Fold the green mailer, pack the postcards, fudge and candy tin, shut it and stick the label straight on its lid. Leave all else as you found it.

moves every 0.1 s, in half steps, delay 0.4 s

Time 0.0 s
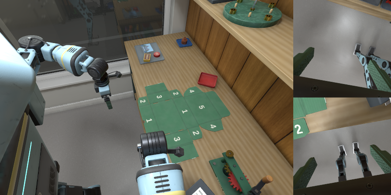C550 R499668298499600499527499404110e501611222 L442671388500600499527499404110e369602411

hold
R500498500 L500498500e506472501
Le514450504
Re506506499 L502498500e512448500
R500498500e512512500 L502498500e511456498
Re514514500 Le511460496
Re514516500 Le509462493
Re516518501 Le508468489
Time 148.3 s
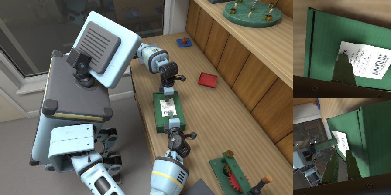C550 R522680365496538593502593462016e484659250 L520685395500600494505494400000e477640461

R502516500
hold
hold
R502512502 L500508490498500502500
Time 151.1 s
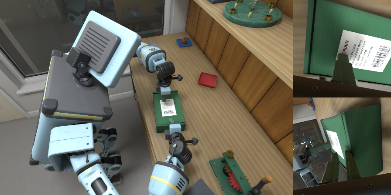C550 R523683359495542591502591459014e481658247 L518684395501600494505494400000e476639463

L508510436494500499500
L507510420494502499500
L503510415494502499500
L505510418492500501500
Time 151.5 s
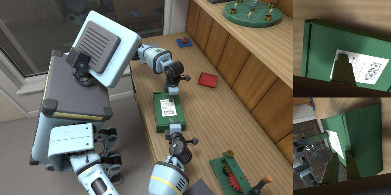C550 R523683359496542591502591458015e481658247 L527685394500600494506494400000e478640457

R501508504 L502506421490502500500
R501480504 L500478437
R499456504 L498452459492502501500
R500456502 L499456484
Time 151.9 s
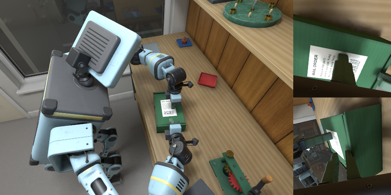C550 R523683359496542591502591458015e480657247 L528685379501600491506491401000e480640446

L497482495
hold
hold
R494486485500500500540 L481488544500500500540
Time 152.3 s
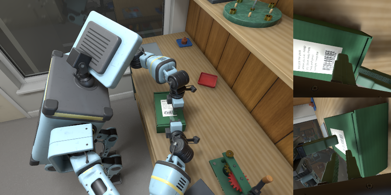C550 R523677359495542590502591458016e481656247 L528679368500599486505486401000e481638436

R489472470500500500540 L462474585500500500540
R485466465500500500537 L453468606500500500540e477484620
R486468463 L451470604500500500540
R488468462 L453470602500502500530
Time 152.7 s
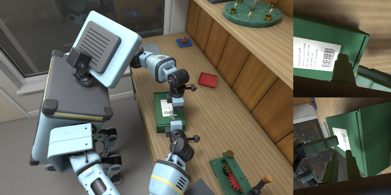C550 R523676359495543590502590457016e481656247 L527678369500599486505486401000e481637436

R488470462 L453470602
R486468463 L451470604
R486468463 L451470604
R488468464 L451468602e442490584
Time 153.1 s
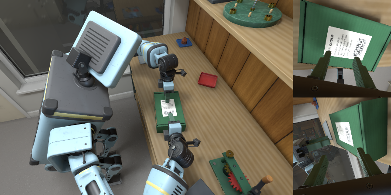C550 R520669351495542590502591458060e475653242 L518671390501599486505486401052e476635459

R489470466 L456472596502502502500
R493482479 L472482560
L489494520
L500500502
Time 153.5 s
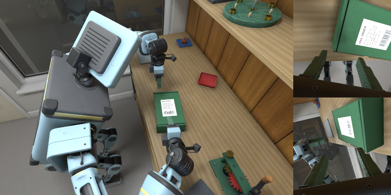C550 R517662343495542590502591458060e468651238 L508665412501599485504485401061e467634479

hold
hold
hold
R500500500
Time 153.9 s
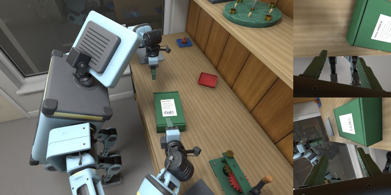C550 R516659339495542590502591458060e464650237 L503661422500599486503486401061e459633489

hold
hold
hold
hold
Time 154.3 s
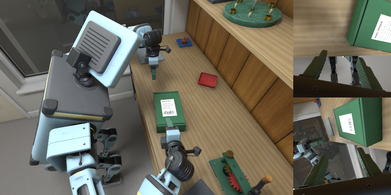C550 R516659339495542590502591458060e465650237 L503661423500599486503486401061e459633489

hold
hold
hold
hold
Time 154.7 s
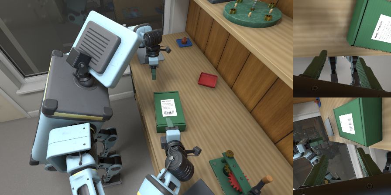C550 R516659339495542590502591458060e465650237 L503661423500599486503486401061e459633489

hold
hold
hold
hold
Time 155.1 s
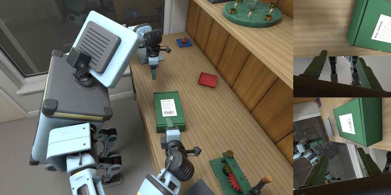C550 R516659339495542590502591458060e465650237 L503661423500599486503486401061e459633489

done
